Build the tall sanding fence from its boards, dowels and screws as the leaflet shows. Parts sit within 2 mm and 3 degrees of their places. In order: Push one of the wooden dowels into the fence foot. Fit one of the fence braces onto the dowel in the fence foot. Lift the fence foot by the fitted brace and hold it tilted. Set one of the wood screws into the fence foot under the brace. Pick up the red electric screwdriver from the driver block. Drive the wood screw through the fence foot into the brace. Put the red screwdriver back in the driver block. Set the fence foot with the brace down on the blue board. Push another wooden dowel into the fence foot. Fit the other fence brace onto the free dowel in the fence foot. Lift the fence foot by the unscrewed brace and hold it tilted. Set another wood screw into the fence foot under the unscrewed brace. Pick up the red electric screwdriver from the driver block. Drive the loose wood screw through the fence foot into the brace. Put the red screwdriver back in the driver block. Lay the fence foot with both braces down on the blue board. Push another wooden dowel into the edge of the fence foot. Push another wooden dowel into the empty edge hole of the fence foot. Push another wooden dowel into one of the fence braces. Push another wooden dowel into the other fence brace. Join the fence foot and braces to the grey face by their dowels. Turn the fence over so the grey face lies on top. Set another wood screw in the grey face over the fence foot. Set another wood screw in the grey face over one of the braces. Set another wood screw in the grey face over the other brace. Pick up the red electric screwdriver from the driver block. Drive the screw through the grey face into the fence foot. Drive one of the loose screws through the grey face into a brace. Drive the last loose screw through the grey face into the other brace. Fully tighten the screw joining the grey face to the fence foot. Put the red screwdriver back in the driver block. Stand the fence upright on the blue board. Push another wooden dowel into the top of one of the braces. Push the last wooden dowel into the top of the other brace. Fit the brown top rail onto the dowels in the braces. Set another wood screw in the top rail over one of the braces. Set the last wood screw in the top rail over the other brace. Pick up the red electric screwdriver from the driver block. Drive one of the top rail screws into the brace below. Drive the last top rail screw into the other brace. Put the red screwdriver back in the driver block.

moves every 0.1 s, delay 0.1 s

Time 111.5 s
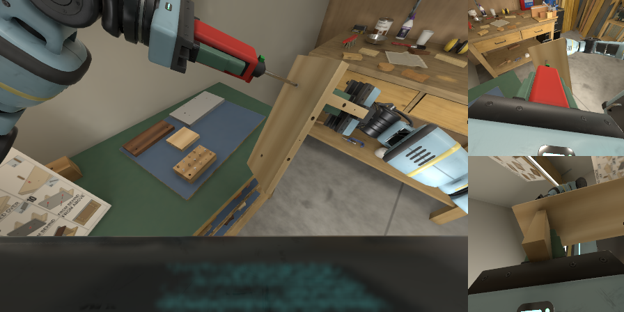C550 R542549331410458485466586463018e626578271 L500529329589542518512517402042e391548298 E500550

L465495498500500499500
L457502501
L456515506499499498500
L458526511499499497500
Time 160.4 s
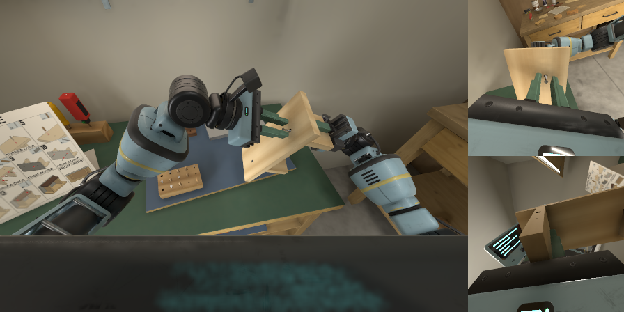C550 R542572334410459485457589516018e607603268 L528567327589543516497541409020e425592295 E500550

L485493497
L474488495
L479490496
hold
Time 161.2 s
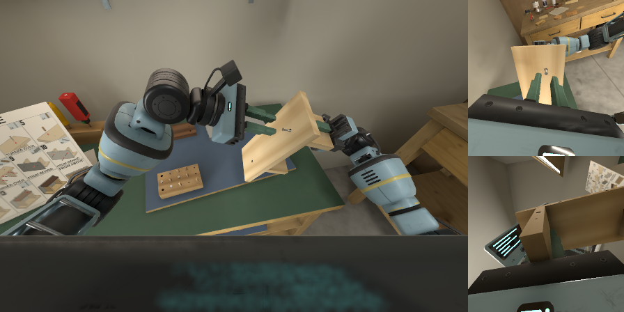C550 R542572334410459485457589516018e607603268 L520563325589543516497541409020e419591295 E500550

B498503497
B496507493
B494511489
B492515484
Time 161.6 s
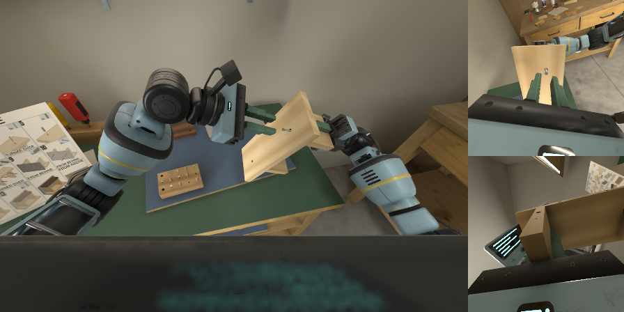C550 R542572334410459485457589516018e606603267 L520563325589543516497541409020e419591294 E500550

B490518481
B489521477
R499498499500500502500 B487524474
R499498499500500503500 B485528471
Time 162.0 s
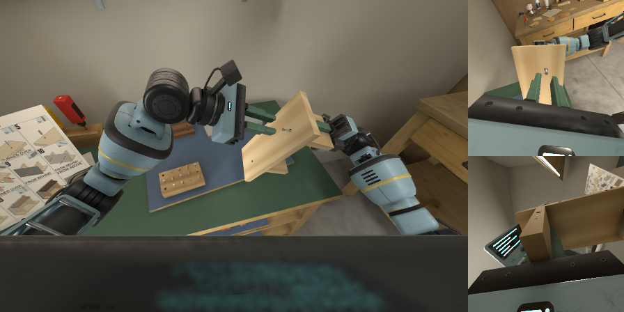C550 R542572334410459485457589516018e607603268 L520563326589543516497541409020e419591295 E500550

B484531468
B483533465
B482534463
B481536462
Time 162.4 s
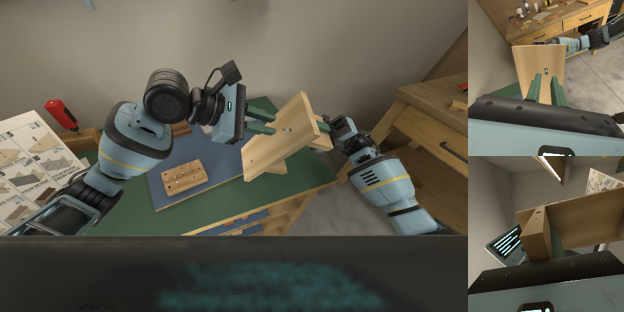C550 R542572334411458485456588516018e607603268 L520563326589542516497541409020e419591295 E500550

R500498500 B480538461
B480539459
B480539458
B480539458
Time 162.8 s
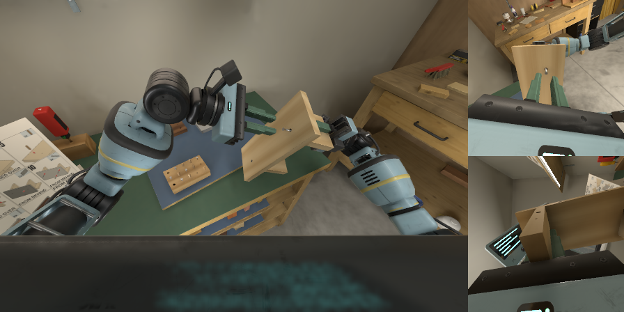C550 R542572334410458485456588516018e607603268 L520563326589543516497541409020e419591295 E500550

B479539459
B480539459
B480538460
B481537462
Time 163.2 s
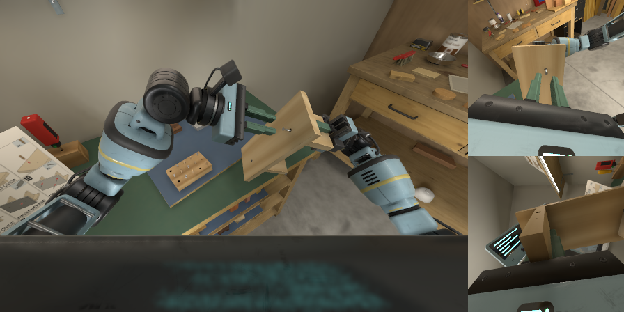C550 R542572334411458485456588516018e606603268 L520563326589543516497541409020e419591295 E500550

B482535464
B483533465
B484530467
B485527471
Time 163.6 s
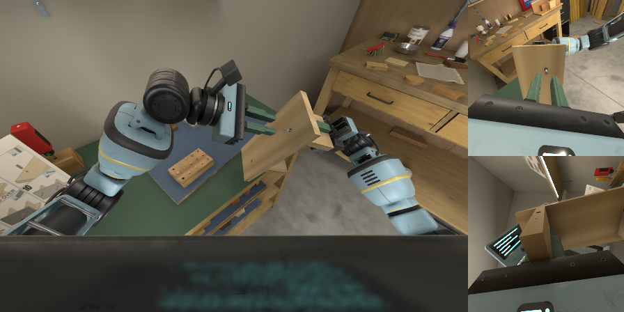C550 R542572334410458485456588516018e607603268 L520563326589542516497541409020e419591295 E500550

B487524474
B488522477
B490519480
B492515484
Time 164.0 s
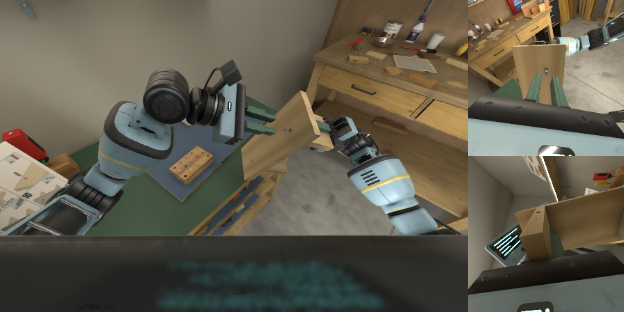C550 R542572334411458485456588516018e607603268 L520563326589542516497542409020e419591295 E500550

B494511488
B496507493
B498503497
hold
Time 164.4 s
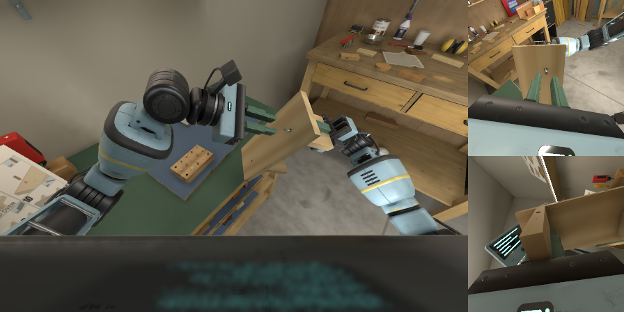C550 R542572334410458485456588516018e607603268 L520563326589542516497542409020e419591295 E500550

hold
R500499500
hold
hold
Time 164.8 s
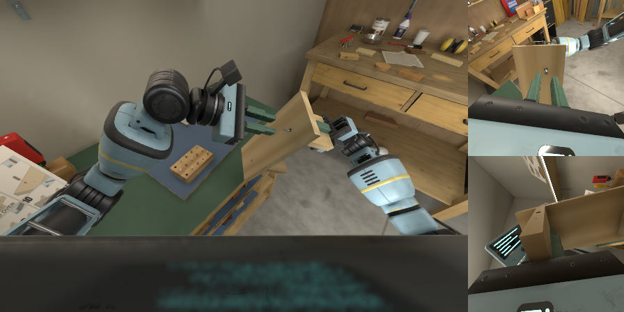C550 R542572334411458485456588516018e606603267 L520563325589543516497541409020e419591295 E500550

hold
hold
L478504504489494503500
L455508508477489506503
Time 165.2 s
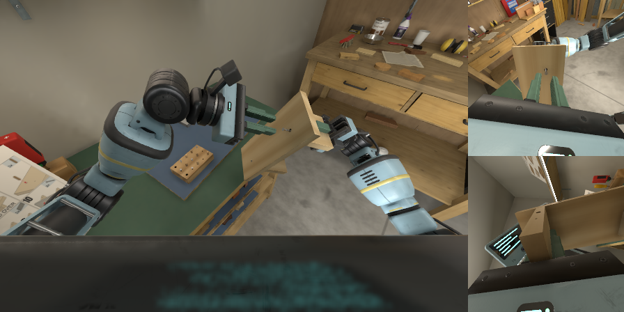C550 R542572334411458485456588516018e606603268 L520563326589542516497541409020e419591295 E500550

L445510509474486507500
L446510509475485508500
L447510508477485508500
L447509508478485507505
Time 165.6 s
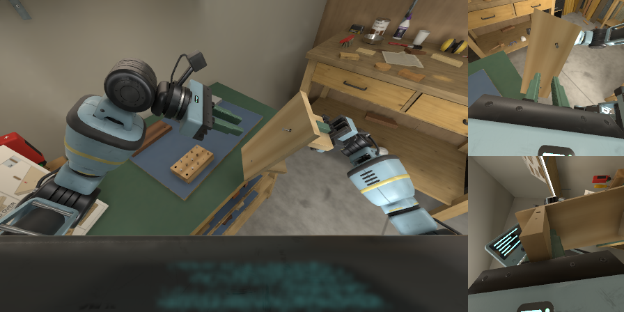C550 R542572334410458485456588516018e607603268 L499567329581556515513508401023e406588292 E500550

L446510507480486507500
L446510507483486506505
L446509506485486506500
L446509506485487506506
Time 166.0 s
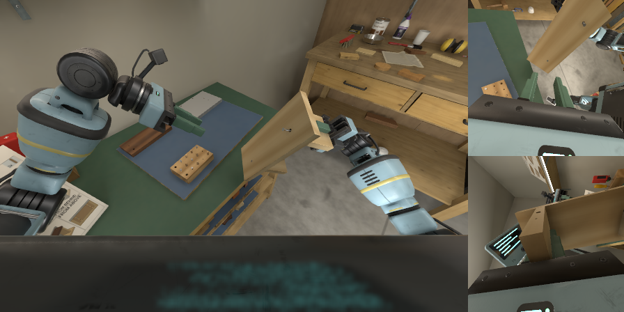C550 R542572334411458485456588516018e607603267 L475571332572568513535481408033e393584286 E500550

L447509506485487506500
L447510506486486506505
L446509506487485506500
L446509506487485506506
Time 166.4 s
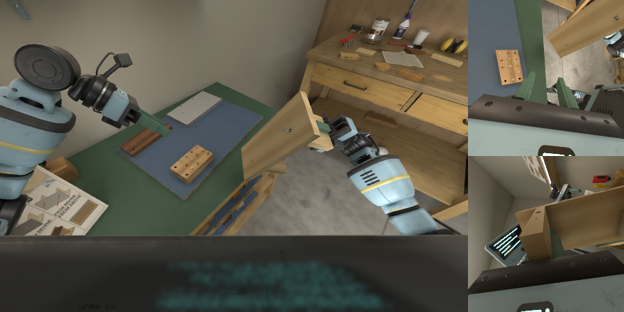C550 R542572334411458485456588516018e607603267 L452575334564576511554466423044e381579279 E500550

L446509506488485506500
L446509506488484507505
L446509505488484507500e482481485
L446509505489484507503e483480486
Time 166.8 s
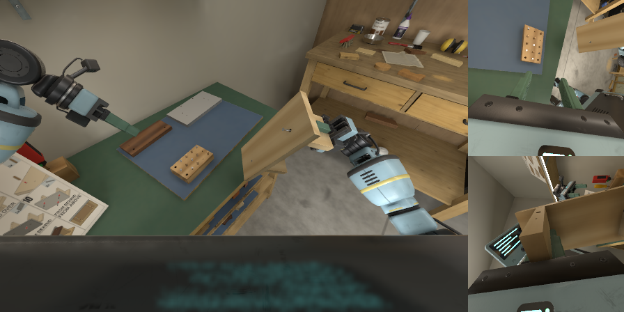C550 R542572334411458485456588516018e607603268 L429579336554584510573459445055e373574272 E500550

L445508506490483507500
L446508506490483507503
L446506505490482507500e489481492
L445505504490480508503e490480493
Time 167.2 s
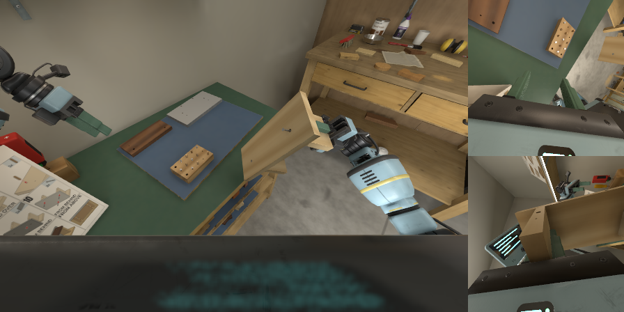C550 R542572334411458485456588516018e606603268 L405582339543590508587460472061e367567268 E500550

L444503503491479508500
L445501502491479509500e497486499
L445501502492478509500e497483500
L444499502493477510500e499485502
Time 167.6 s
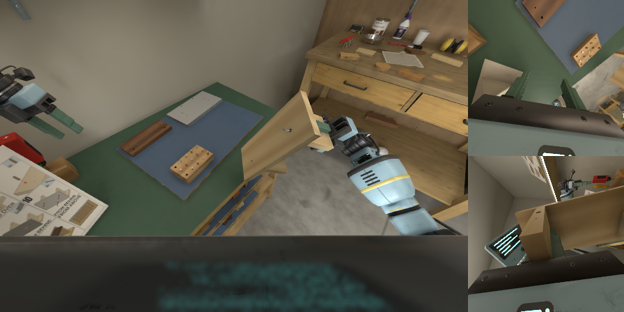C550 R542572334411458485456588516018e607603268 L381584340531595505595469506064e364559266 E500550

L444499501493477510500e501489506
L445499502494477510500
L445498502495477510500
L445497503496477510500
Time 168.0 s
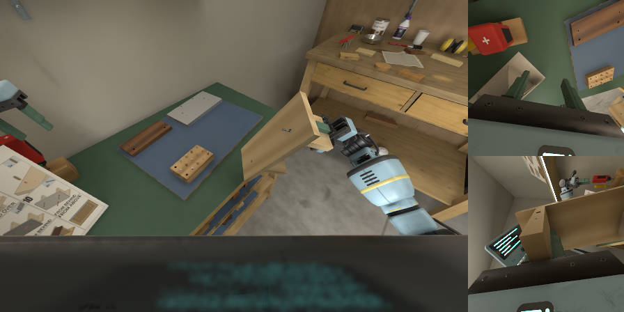C550 R542572334411458485456588516018e607603267 L357584340516599503590484541064e364554268 E500550

L446500503497477510500
L450503503498479510500
L469503502499487507500
L490502501
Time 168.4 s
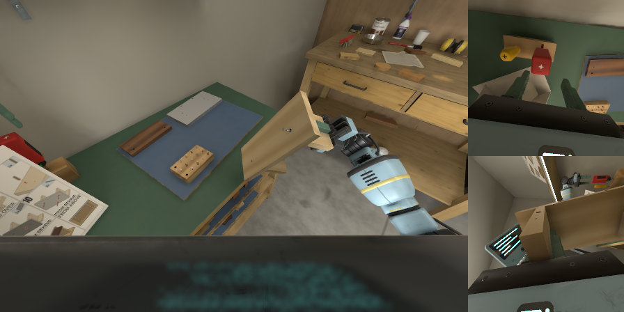C550 R542572334411458485456588516018e607603267 L334584340503600500572498569064e368548275 E500550

hold
hold
hold
hold
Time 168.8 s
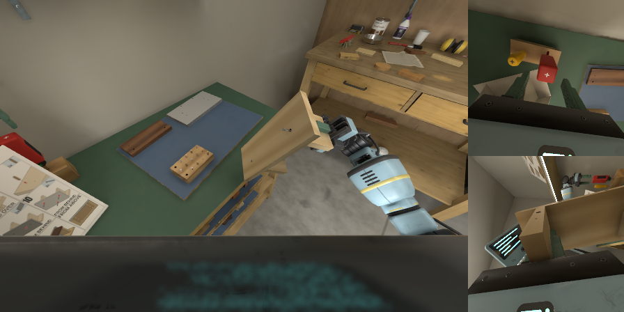C550 R542572334411458485456588516018e607603267 L331584341500600500570500572064e369548276 E500550

hold
L501509501
L501518501499501500500
L501525501
L501529501
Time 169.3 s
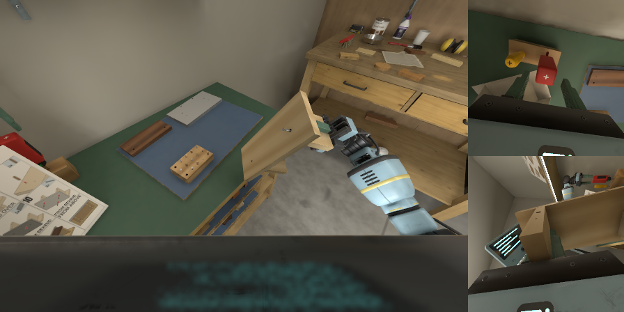C550 R542572334411458485456588516018e606603268 L332588341500600499570501571064e369550276 E500550

L500531500
L500530499
L500529499
L500526499
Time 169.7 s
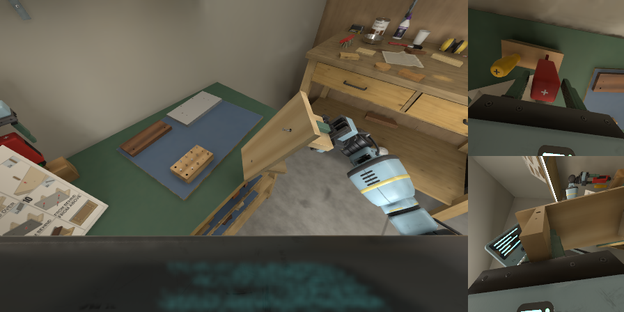C550 R542572334411458485456588516018e607603267 L332601341500600499570501571064e369555275 E500550

L500520500
L500514500
hold
hold
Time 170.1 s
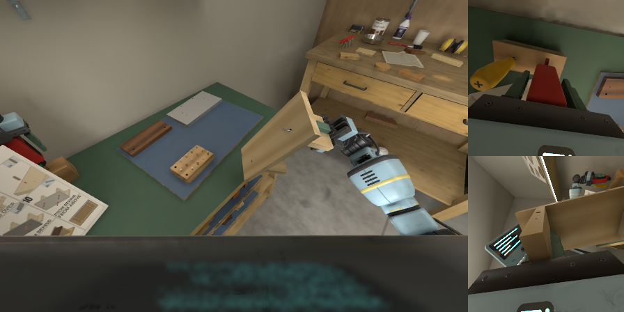C550 R542572334411458485456588516018e607603267 L332610341500600499570501571064e369559274 E500550

L500501500500500500460
L500501500500500500460
L500501500500500500460
L500501500500500500460
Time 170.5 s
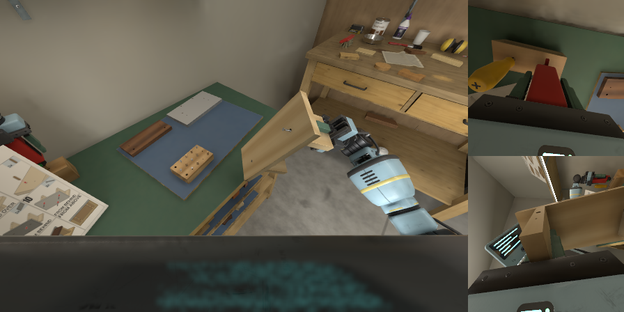C550 R542572334411458485456588516018e606603268 L332610341500600499570501571048e369559275 E500550

L501501501501500499490
L501501501501500499490
L502501501500501499490
L502501501
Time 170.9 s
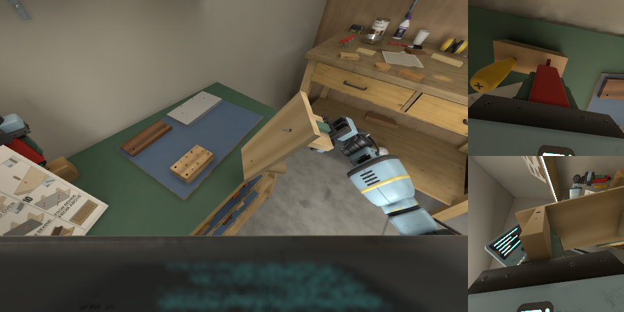C550 R542572334411458485456588516018e607603268 L331610341500600499570501572042e369559274 E500550

hold
L502501501501500499500
hold
hold
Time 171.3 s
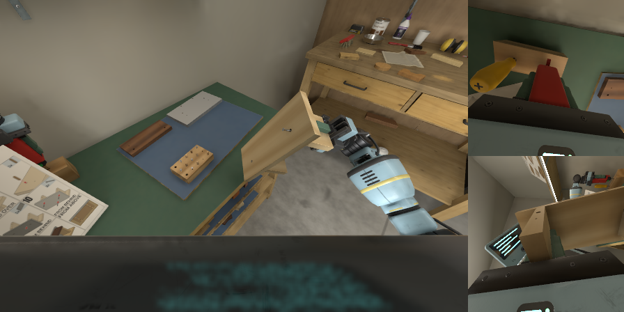C550 R542572334411458485456588516018e607603268 L331610341499600499570502571042e369559274 E500550

hold
hold
hold
hold
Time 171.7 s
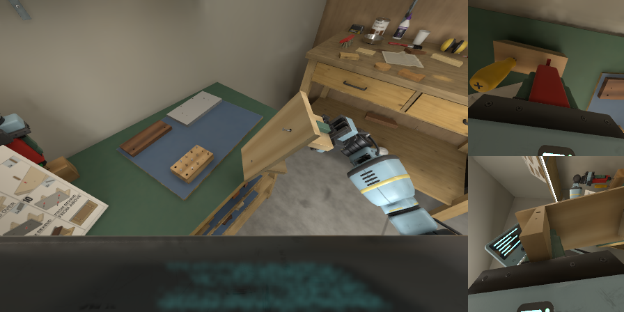C550 R542572334411458485456588516018e607603268 L331610341499600499570501571042e369559274 E500550

hold
hold
hold
hold
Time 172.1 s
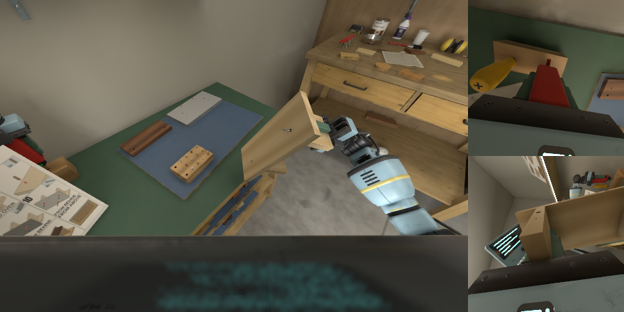C550 R542572334411458485456588516018e607603268 L331610341499600499570502571042e369559274 E500550

hold
hold
hold
hold
